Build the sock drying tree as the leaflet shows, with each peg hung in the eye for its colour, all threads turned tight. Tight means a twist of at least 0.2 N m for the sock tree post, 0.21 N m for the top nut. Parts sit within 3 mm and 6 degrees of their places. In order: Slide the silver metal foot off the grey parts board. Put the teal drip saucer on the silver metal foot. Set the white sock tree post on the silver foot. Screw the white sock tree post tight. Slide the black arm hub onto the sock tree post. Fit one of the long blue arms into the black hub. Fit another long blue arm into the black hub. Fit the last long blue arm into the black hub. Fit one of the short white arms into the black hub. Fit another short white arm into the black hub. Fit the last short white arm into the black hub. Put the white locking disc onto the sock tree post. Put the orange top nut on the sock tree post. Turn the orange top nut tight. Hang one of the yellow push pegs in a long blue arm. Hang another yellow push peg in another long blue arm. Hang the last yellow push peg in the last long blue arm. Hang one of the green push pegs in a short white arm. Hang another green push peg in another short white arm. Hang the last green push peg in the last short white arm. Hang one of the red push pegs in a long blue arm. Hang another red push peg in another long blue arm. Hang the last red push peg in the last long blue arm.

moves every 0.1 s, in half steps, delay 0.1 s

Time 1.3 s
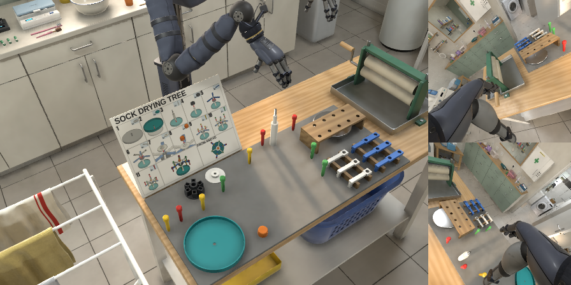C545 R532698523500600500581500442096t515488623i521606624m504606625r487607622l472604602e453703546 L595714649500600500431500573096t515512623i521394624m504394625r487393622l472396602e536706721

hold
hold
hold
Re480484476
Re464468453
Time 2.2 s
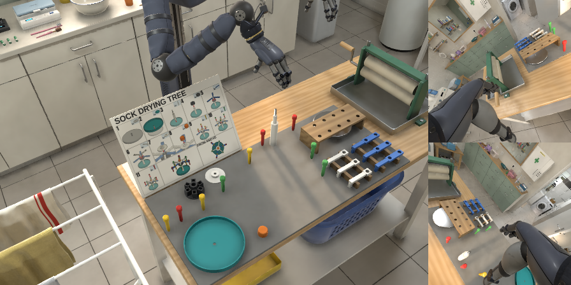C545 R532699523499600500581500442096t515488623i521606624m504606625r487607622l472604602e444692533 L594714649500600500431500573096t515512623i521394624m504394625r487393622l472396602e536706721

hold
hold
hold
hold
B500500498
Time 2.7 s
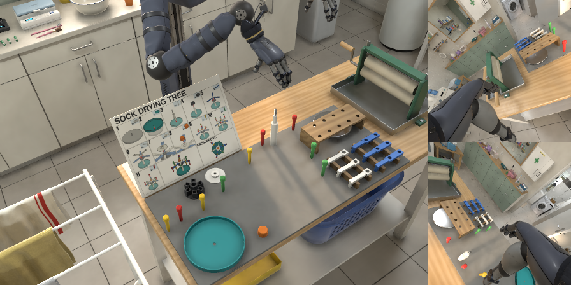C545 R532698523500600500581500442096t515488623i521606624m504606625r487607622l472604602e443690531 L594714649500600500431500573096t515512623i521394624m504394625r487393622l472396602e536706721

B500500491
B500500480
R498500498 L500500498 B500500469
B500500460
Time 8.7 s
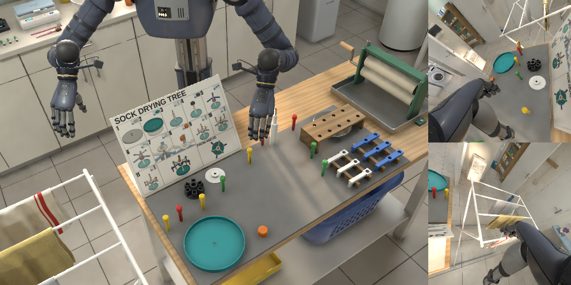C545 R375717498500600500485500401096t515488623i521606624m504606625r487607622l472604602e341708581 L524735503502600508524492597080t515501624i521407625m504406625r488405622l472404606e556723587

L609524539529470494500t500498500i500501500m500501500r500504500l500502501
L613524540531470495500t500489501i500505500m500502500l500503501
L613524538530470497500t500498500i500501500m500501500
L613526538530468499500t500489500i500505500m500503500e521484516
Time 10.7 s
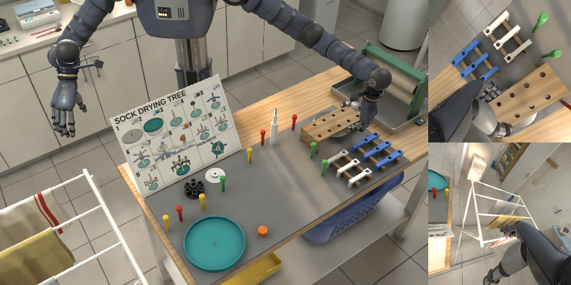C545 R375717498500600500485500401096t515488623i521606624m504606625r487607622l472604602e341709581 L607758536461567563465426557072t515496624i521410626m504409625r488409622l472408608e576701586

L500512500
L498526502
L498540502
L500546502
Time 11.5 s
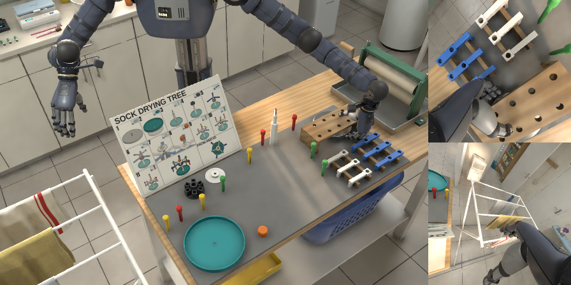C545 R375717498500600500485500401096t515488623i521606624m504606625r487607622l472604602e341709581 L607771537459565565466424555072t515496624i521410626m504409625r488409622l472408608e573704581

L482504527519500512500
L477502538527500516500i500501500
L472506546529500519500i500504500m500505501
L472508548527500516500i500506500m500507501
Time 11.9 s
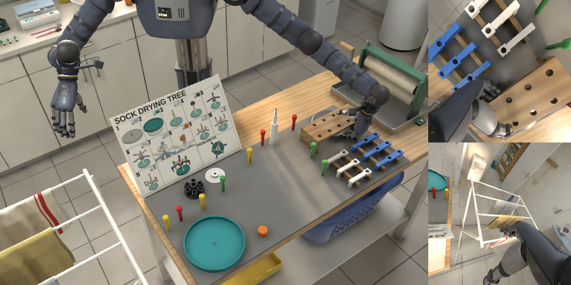C545 R375718497500600500485500401096t515488623i521606624m504606625r487607622l472604602e341709582 L604769540455553572472415545077t515496624i521405625m503404625r488409622l472408608e573703577

R500498504 L476510540521500514500i500507500m501508501
Li500507501m501510501
L497510508500498502500i500506501m501509501
R502498502 L509510489485498493500i500505501m501509501
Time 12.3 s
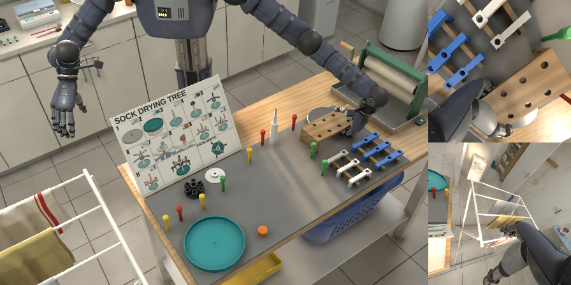C545 R375718497500600500485500401096t515488623i521606624m504606625r487607622l472604602e341709581 L603770543455550574474413542071t515496624i521411625m504410626r488409622l472408608e573703577

R500498504 L516504473477500486500
L521494464473500484500i500498500
L517474471481500488500m500496499
L505452484i500497499m499495499
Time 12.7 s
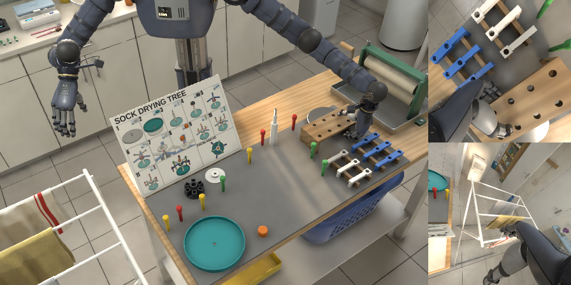C545 R375717498500600500485500401096t515488623i521606624m504606625r487607622l472604602e341709581 L607769537460566564465425556069t515496624i521412626m505415626r488409622l472408608e574704583

R498500500 L500442496498500498500m499495499
R498500502 L500444500i500499500
L500460502m500499500
R500500500 L500482502
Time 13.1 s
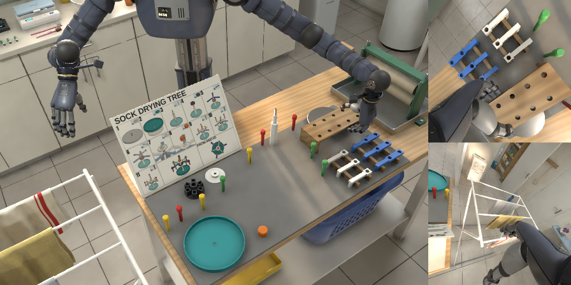C545 R375717498500600500485500401096t515488623i521606624m504606625r487607622l472604602e341709582 L607758536461567563464426557072t515496624i521410625m504410625r488409622l472408608e576701586

hold
R502500498
Lt500501500i500499500m500499500r500499500
L496486504498508500500t500509500i500491500m500491500r500491500l500492497
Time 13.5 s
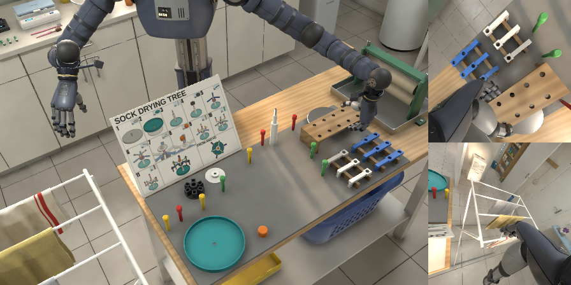C545 R375717498500600500485500401096t515488623i521606624m504606625r487607622l472604602e341709581 L607758536461567563465426557072t515497624i521410625m504410625r488409622l472408608e576701586

L491468507496518498500t500510500
L481462512491538493500i500493500m500493500r500493500
L470468520483560490500m500497500
L462472527479572490500
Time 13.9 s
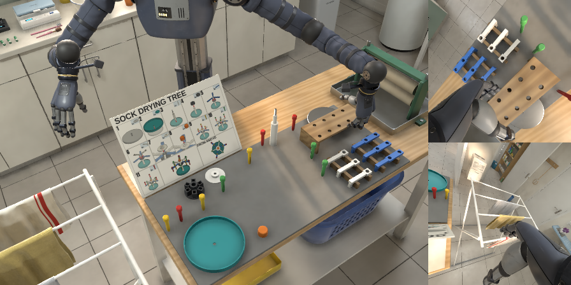C545 R375717498500600500485500401096t515488623i521606624m504606625r487607622l472604602e341709581 L604751538482573566479432570091t515506624i521400626m504401625r487400622l473402606e577701596

L461474531477576492500
L463478533476578496500
L465486533476578500500
L465494531476576504500
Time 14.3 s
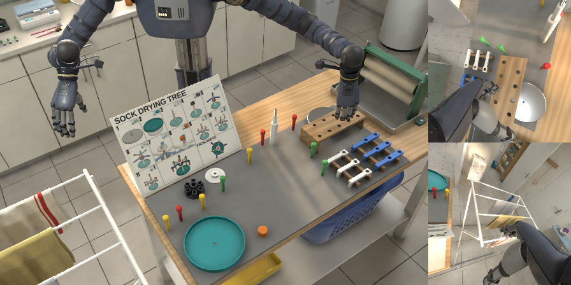C545 R375717498500600500485500401096t515488623i521606624m504606625r487607622l472604602e341709581 L597747545521584550522446582092t515507624i521400626m504400625r487400622l473402606e574704614

L467504533477576508500
L469512533479578512500
L471522534479578514500
L473528534481578516500
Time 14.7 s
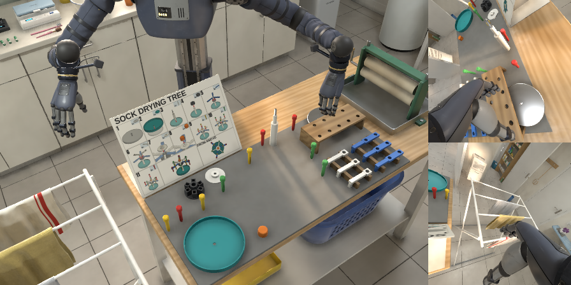C545 R375717498500600500485500401096t515488623i521606624m504606625r487607622l472604602e341709581 L591749551534592518568463563092t515507624i521400626m504400625r487400622l473402606e568705627

L473534534484578519500
L475548530486574521500
L480562526488568521500
L486568519493550515500
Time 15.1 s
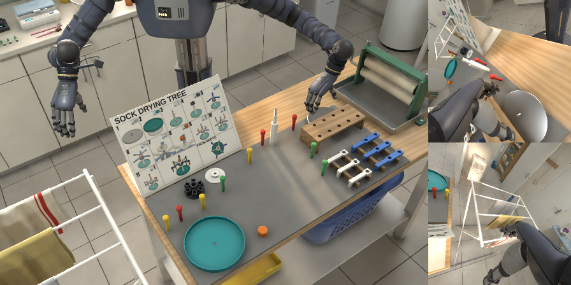C545 R375717498500600500485500401096t515488623i521606624m504606625r487607622l472604602e341709581 L585760556522597491596480520092t515507624i521400626m504400625r487400622l473402606e566705632

L493568509497526506500
L496548502500508502500
L498520502
hold
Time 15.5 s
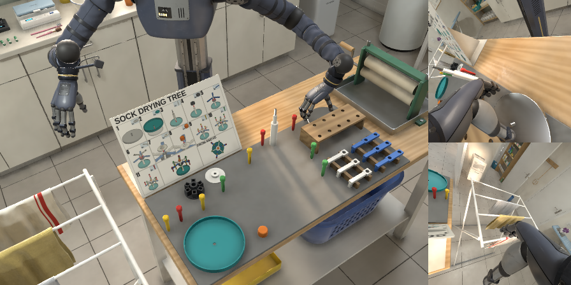C545 R375717498500600500485500401096t515488623i521606624m504606625r487607622l472604602e341709581 L584770557518598488598483509092t515507624i521400626m504400625r487400622l473402606e565707630

L500500500
hold
L502512496
L505526490500502498500
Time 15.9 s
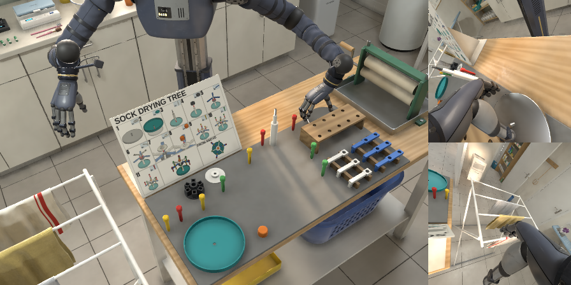C545 R375717498500600500485500401096t515488623i521606624m504606625r487607622l472604602e341709581 L584771557518598488598483509092t515507624i521400626m504400625r487400622l473402606e565707629

L505532490
L504530494
L502520496
hold
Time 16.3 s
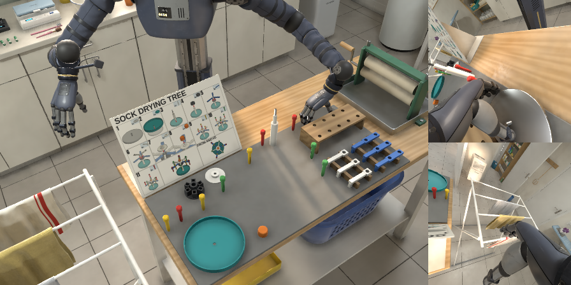C545 R375717498500600500485500401096t515488623i521606624m504606625r487607622l472604602e341709581 L585776555518598488598483508092t515507624i521400626m504400625r487400622l473402606e565709627

hold
hold
Lt500497501i500501500m500502500r500501500l500502501
Lt500488501i500509500m500510500r500510500l500509504
Lt500487500i500511500m500512500r500512500l500511503
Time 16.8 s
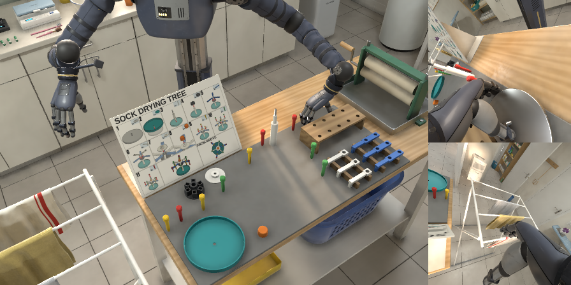C545 R375717498500600500485500401096t515488623i521606624m504606625r487607622l472604602e341709581 L585776555518598488598483508087t515503625i521401625m504403625r488402622l473405607e565709626

Li500512500m500512500r500511500l500511502
Lt500505500i500512500m500502500l500505500
Lt500491501i500504501m500502500l500497500
Lt501474500i500509501m500506500
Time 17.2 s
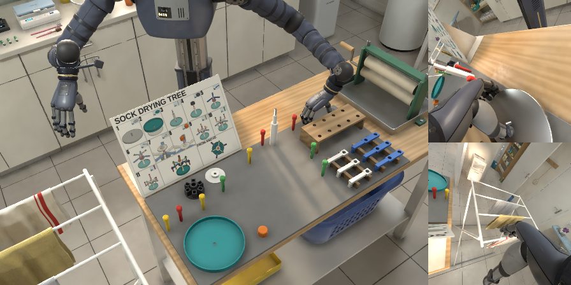C545 R375717498500600500485500401096t515488623i521606624m504606625r487607622l472604602e341709581 L585777555518598488598483508078t515502625i521409625m504409625r488413622l472414609e565709626

Lt502457495i499515500m500509499
Lt502459495i499519500m501511499
L498504502i499521500m501513499
L496504502498498498500t503464495m501515499
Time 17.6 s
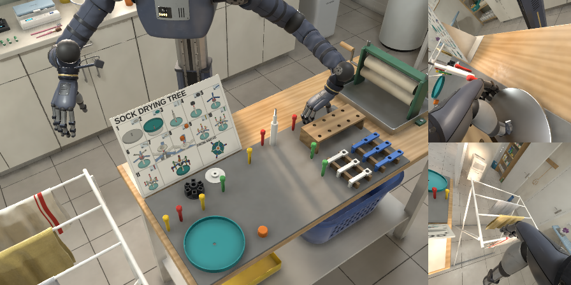C545 R375717498500600500485500401096t515488623i521606624m504606625r487607622l472604602e341709581 L586777555517598487598484508073t515495625i521407625m504408625r488413622l473411609e565709626

L496506502i499522500
L496504502500498498500m501514499
L498494502
L496480502
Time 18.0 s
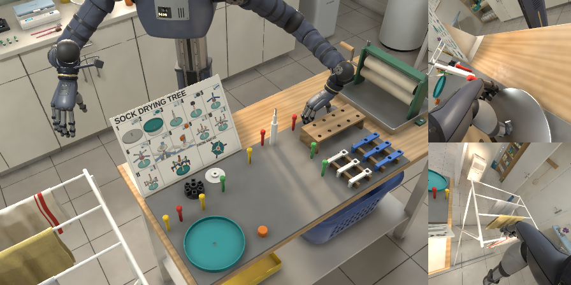C545 R375717498500600500485500401096t515488623i521606624m504606625r487607622l472604602e341709581 L586776555517598487598484509073t514495625i521407625m504408625r488413622l473411609e565709626

L493468507
L487458515
L477460530t502464494m500514498
L466472545
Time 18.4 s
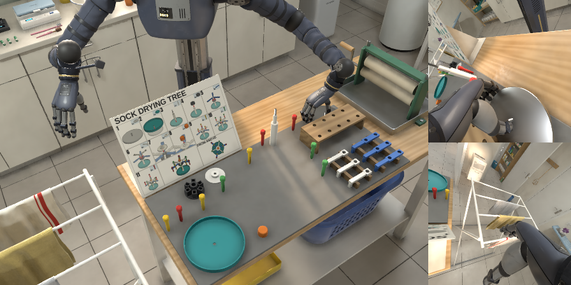C545 R375717498500600500485500401096t515488623i521606624m504606625r487607622l472604602e341709581 L584771558517598487598484509035t516469623i520421626m504418625r488413622l473411609e564707631

L463494557t499519502i501497500m500501501r500504500l499503500
L469500552i501491500
L483500533m500498501
Ll500502500
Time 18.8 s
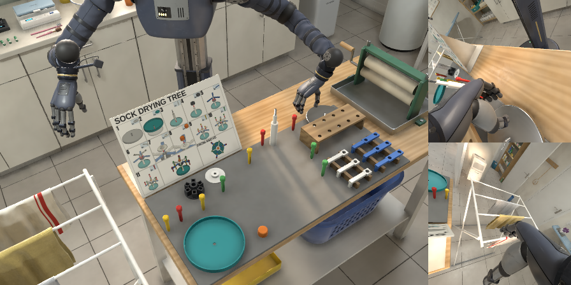C545 R375717498500600500485500401096t515488623i521606624m504606625r487607622l472604602e341709581 L577770569518597487598483509052t515485624i521419626m504418626r488417622l472414609e558705642

L498500502l501502500
hold
hold
hold
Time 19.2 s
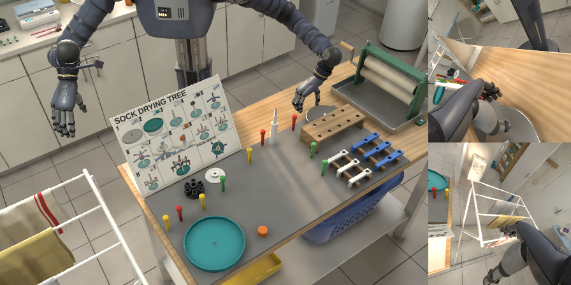C545 R375717498500600500485500401096t515488623i521606624m504606625r487607622l472604602e341709581 L577770569518597487598483509055t515488625i521419626m504418625r488417622l473416609e558705642

hold
hold
hold
hold
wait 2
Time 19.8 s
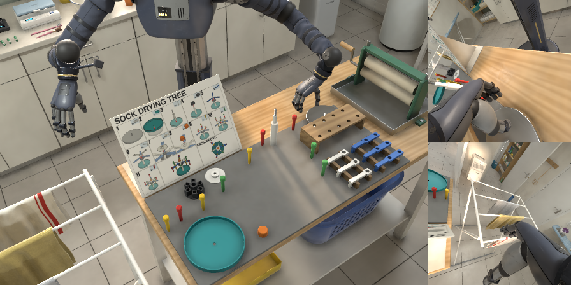C545 R375717498500600500485500401096t515488623i521606624m504606625r487607622l472604602e341709581 L577770569518597487598483509055t515488625i521419626m504418625r488417622l473416609e558705642

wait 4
L516498475512488501500t500508500i500492500m500493500r500493500l500495500
L530496450522478500500t500516500i500484500m500484500r500485500l500488497
L537496441526476500500t500517500i500483500m500483500r500484500l500488496
L533498449524478502500l500491496
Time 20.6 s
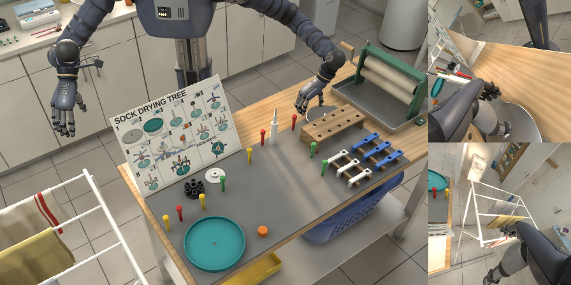C545 R375717498500600500485500401096t515488623i521606624m504606625r487607622l472604602e341709581 L581769563519598499597482517077t515499625i521407626m504407626r488407622l473408608e565706631

L521496470514486501500
L507496491504494500500m500499500
L498498502l499496498
hold
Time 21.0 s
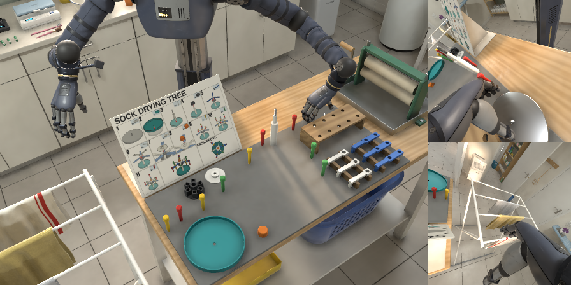C545 R375717498500600500485500401096t515488623i521606624m504606625r487607622l472604602e341709581 L585769557517598510595481524092t515506625i521400626m504400625r487400622l473403606e569706625

hold
hold
hold
L500502500
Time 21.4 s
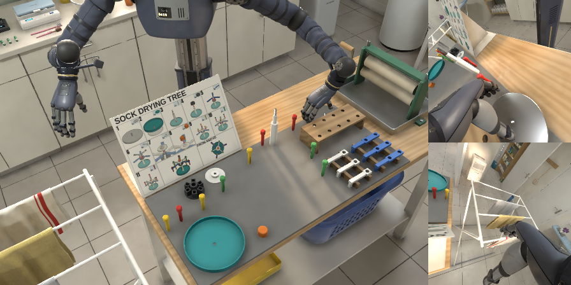C545 R375717498500600500485500401096t515488623i521606624m504606625r487607622l472604602e341709581 L585769557517598510595481524092t515506625i521400626m504400625r488400622l473403606e569706625

hold
hold
hold
L500516498
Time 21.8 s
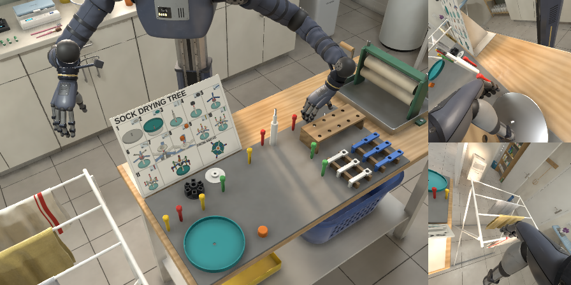C545 R375717498500600500485500401096t515488623i521606624m504606625r487607622l472604602e341709581 L584769557517598509595481524092t515506625i521400626m504400625r488400622l473403606e568706625

L502532498
L500536500
L500528500
L500516500
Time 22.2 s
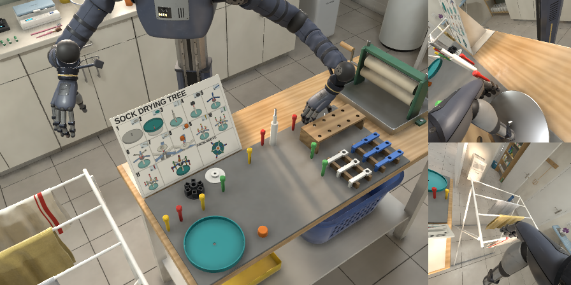C545 R375717498500600500485500401096t515488623i521606624m504606625r487607622l472604602e341709581 L585775557517598510595481524092t515506625i521400626m504400625r488400622l473403606e568708623

L500506500
L500504500502500500500
hold
hold
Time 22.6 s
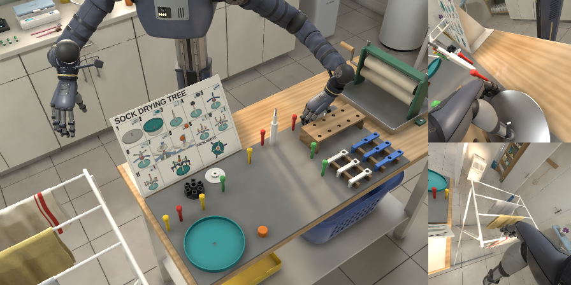C545 R375717498500600500485500401096t515488623i521606624m504606625r487607622l472604602e341709581 L585776557517598510595481524091t515506625i521400626m504401625r488400622l473403606e568708623

Lt500497500i500503500m500504500r500503500l500505502
Lt500489500i500511500m500512500r500511500l500512503
Lt500489500i500511500r500511500l500512503
Lt500496500i500510499m500512500r500511500l499505501
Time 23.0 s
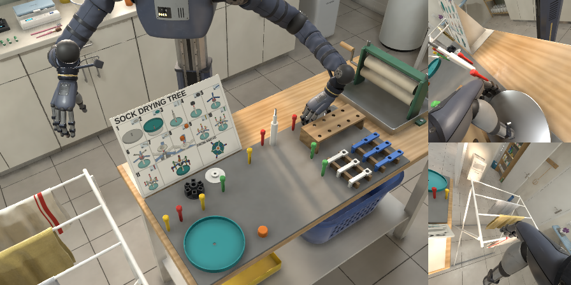C545 R375717498500600500485500401096t515488623i521606624m504606625r487607622l472604602e341709581 L585776557517598510595481524079t515501625i521407626m504407625r488407622l474413610e568708623

Lt500495501i500501500m500501500r500503500l498494498
Lt501479501i500508501m500504500
Lt502463498i499514501m500507500l498492498
Lt502460496i499519500m500510499r500501500l499496499
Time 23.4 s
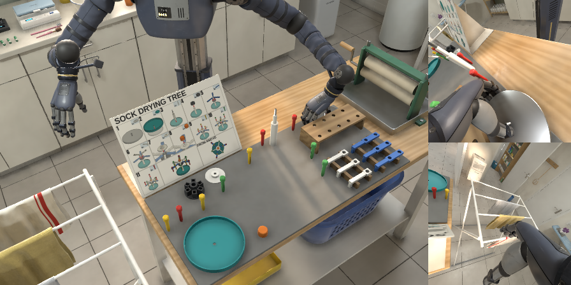C545 R375717498500600500485500401096t515488623i521606624m504606625r487607622l472604602e341709581 L585776557517598510595481524076t515499625i521409626m504409625r488412622l473414610e568708623

Li499520500m500513499r500506500l499499500
L498502500t503464496i499521500l500502500
L498504500
Ll499501500
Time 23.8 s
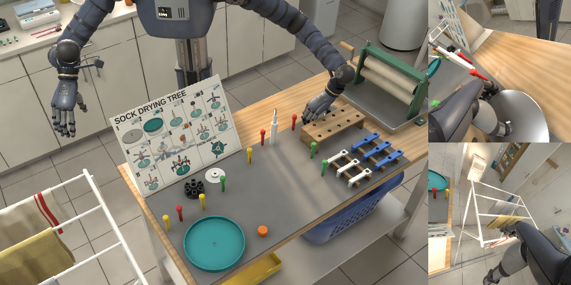C545 R375717498500600500485500401096t515488623i521606624m504606625r487607622l472604602e341709581 L585776557516598510595482524074t514497625i521408626m504408625r487412622l474413610e568708623

hold
L498500500
L498498500
L498494500
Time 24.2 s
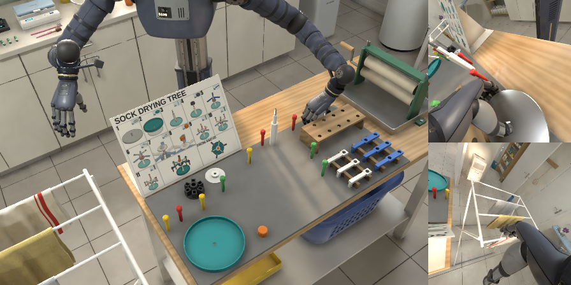C545 R375717498500600500485500401096t515488623i521606624m504606625r487607622l472604602e341709581 L585776557516598510596482523074t514497625i521408626m504408625r487412622l473413609e568708623

L498488500
L498484500
L498480500
L498478500
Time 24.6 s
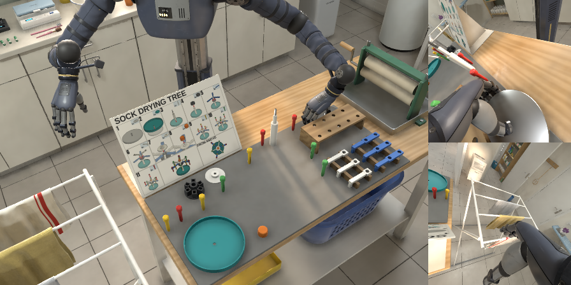C545 R375717498500600500485500401096t515488623i521606624m504606625r487607622l472604602e341709581 L585776557516598510596482523074t514496625i521408626m503408625r487412622l473413609e568707623

L498478500
Lt503463495i500521499m501513499r501504500l500499500
L496484500
hold
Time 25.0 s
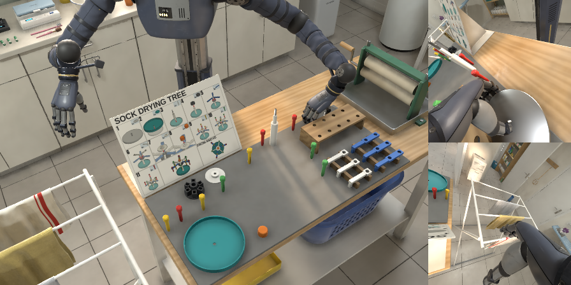C545 R375717498500600500485500401096t515488623i521606624m504606625r487607622l472604602e341709581 L585775557516598510596482524073t514495625i521407626m504407626r488411622l473411609e568707623

hold
L494480505
L491476509
L488482521t504477492i499523497m500515498r500504499l499504500
L486494525t499525503i500492500m500499501l499502500
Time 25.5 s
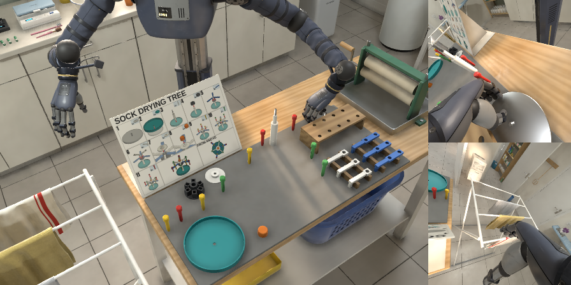C545 R374717498500600500485500401096t515488623i521606624m504606625r487607622l472604602e341709581 L584771558517598510595481524023t517461621i521428625m504420624r488415622l473412609e568706626

L485500529
L490502519l500501500
hold
hold
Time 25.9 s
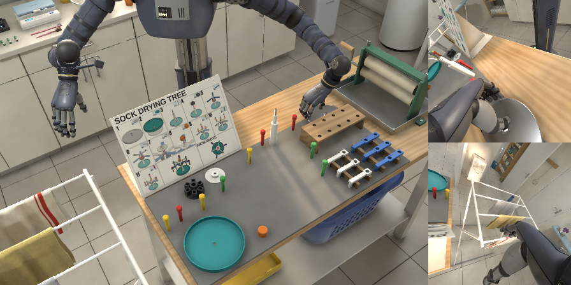C545 R375717498500600500485500401096t515488623i521606624m504606625r487607622l472604602e341709581 L582771563517598510595481524053t515486624i521419625m504419626r488418621l473415610e566706630

L504498500496518500500t500505500i500496500m500496500r500496500l500497500
L508498503492540499500t500513500i500488500m500488500r500488500l500492499
L512498505488556501500t500518500i500485500m500482499r500483500l500488496
L514496505486564503500i500489500l500489495
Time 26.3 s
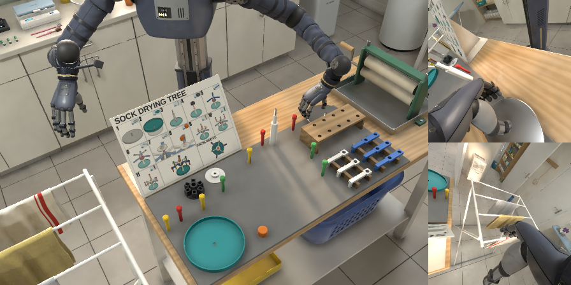C545 R375717498500600500485500401096t515488623i521606624m504606625r487607622l472604602e341709581 L583770563519598503598481506070t515495624i521411625m504411626r488410621l472409609e568703629

L514496503488558503500i500493500m500493500l500493497
L510496503492544503500l499494497
L504498502498524502500i500498500
L502500500500508500500
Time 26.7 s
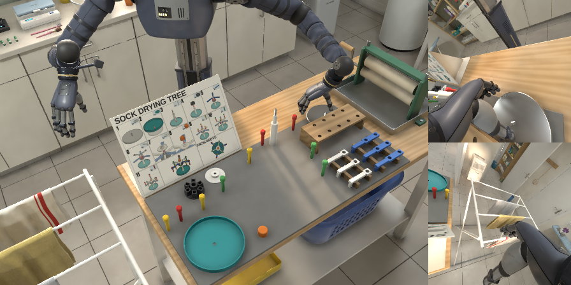C545 R375717498500600500485500401096t515488623i521606624m504606625r487607622l472604602e341709581 L585769563515598488594482470091t515507624i521401625m504400625r488400621l473403606e572700627

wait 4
L500498500
hold
L500498502
hold
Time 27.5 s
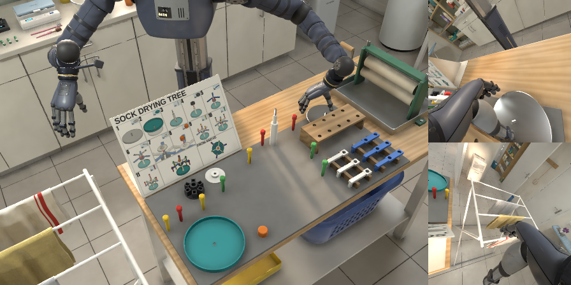C545 R375717498500600500485500401096t515488623i521606624m504606625r487607622l472604602e341709581 L585769563515598488594482469092t515507624i521400625m504400626r488400621l473404606e572700627

hold
hold
L500516498
L500532498498500502500
L500534498
